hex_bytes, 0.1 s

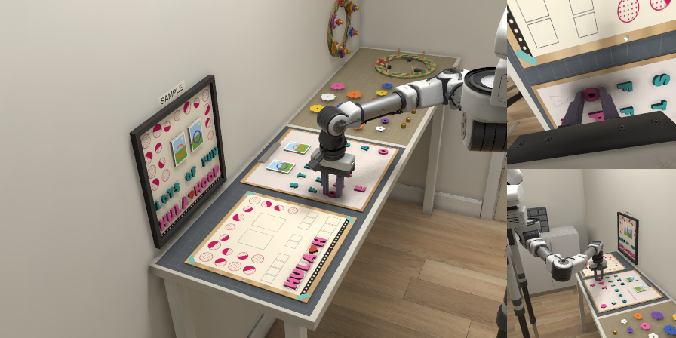R 153 915 1281, 0 100 1, -88 0 47, 29. Base. Camera 929, -4 54 84, 100 7 0

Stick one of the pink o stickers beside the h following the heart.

7FF8017DB800800800C47800800800
